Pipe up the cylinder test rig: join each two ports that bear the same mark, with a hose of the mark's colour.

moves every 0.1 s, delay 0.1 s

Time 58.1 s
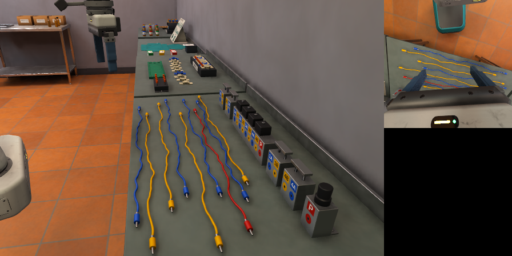C526 R444547441501600500450500587110e358471409

hold
B500500503
B500500512
B500500526
B500500543
R499500501 B500500559
B500500574
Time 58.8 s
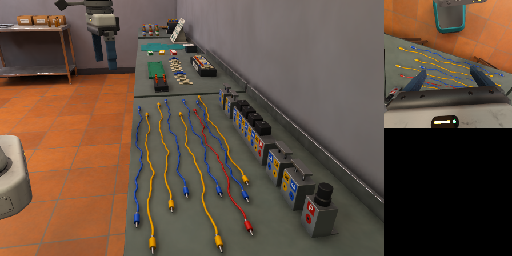C526 R442547446501600501446500584110e358471410

R499500501 B501501587
B501501599
B501501607
R500500501 B500501612
B501503615
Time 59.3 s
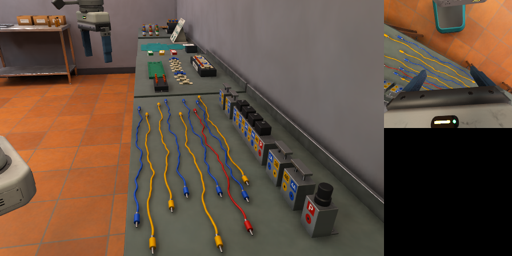C526 R429547467501600501428500569110e356471412

R500500502500499500500 B502504613
R500501503 B500501608
B500502601
B501506587
B499504574
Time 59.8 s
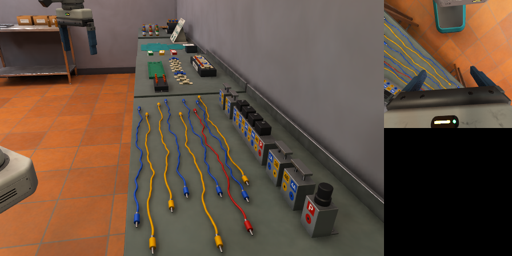C526 R407546489500600501411500545110e353471415

R502500497 B498503561
B499506545
R499501503500501500500 B498506530
B501505518
B509506512
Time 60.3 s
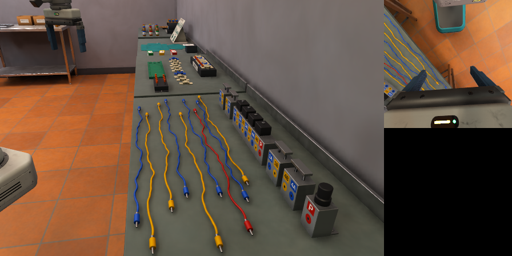C526 R396547497500600501406500534110e351471416

R500501502 B519506508
B529504499
B537503495
R501500501 B543502494
B546502496
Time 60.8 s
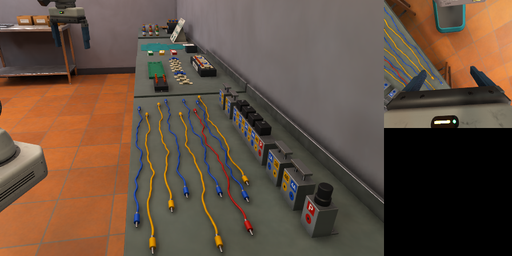C526 R395547512500600501404500529110e353471428

B547501498
B545501498
B541501499
B534501499
B526501497
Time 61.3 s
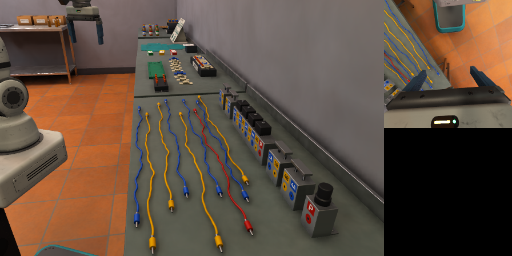C526 R400547536500600501404500527110e360471451

B516502495
B506502493
B501502487
B502501479
B504501469
